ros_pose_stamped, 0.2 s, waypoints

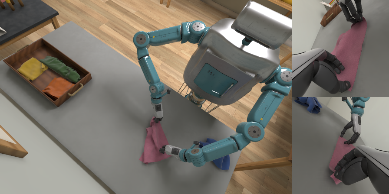R 447 -156 837, 2 3 -100, 72 70 3, 0, tips 15 43 122, 21 56 124, 4 55 123. L 580 20 815, 1 -2 -100, -28 96 -2, 32, tips 15 -23 124, 21 -70 125, 4 -69 125. Base. Camera 856 -88 1792, -45 -20 -87, -58 80 12
right_pose: {position: {x: 0.4473, y: -0.1558, z: 0.8369}, orientation: {x: 0.389, y: 0.921, z: 0.016, w: 0.005}}
right_gripper: {position: 0.0000}
right_thumb: {thumb_x: 0.0151, thumb_y: 0.0432, thumb_z: 0.1217}
right_index: {index_x: 0.0210, index_y: 0.0559, index_z: 0.1243}
right_middle: {middle_x: 0.0042, middle_y: 0.0550, middle_z: 0.1231}
left_pose: {position: {x: 0.5795, y: 0.0197, z: 0.8151}, orientation: {x: -0.140, y: 0.990, z: -0.012, w: 0.002}}
left_gripper: {position: 0.0316}
left_thumb: {thumb_x: 0.0152, thumb_y: -0.0230, thumb_z: 0.1242}
left_index: {index_x: 0.0214, index_y: -0.0698, index_z: 0.1253}
left_middle: {middle_x: 0.0043, middle_y: -0.0695, middle_z: 0.1253}
base: {forward: 0.0000, left: 0.0000, turn_left: 0.000}

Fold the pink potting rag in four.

right_pose: {position: {x: 0.4482, y: -0.1557, z: 0.8364}, orientation: {x: 0.393, y: 0.920, z: 0.016, w: 0.005}}
right_thumb: {thumb_x: 0.0168, thumb_y: 0.0506, thumb_z: 0.1187}
right_index: {index_x: 0.0209, index_y: 0.0501, index_z: 0.1220}
right_middle: {middle_x: 0.0043, middle_y: 0.0545, middle_z: 0.1232}
left_pose: {position: {x: 0.5789, y: 0.0202, z: 0.8104}, orientation: {x: -0.141, y: 0.990, z: -0.010, w: 0.000}}
left_gripper: {position: 0.0212}
left_thumb: {thumb_x: 0.0157, thumb_y: -0.0331, thumb_z: 0.1222}
left_index: {index_x: 0.0209, index_y: -0.0638, index_z: 0.1238}
left_middle: {middle_x: 0.0043, middle_y: -0.0664, middle_z: 0.1238}
base: {forward: 0.0000, left: -0.0002, turn_left: 0.000}
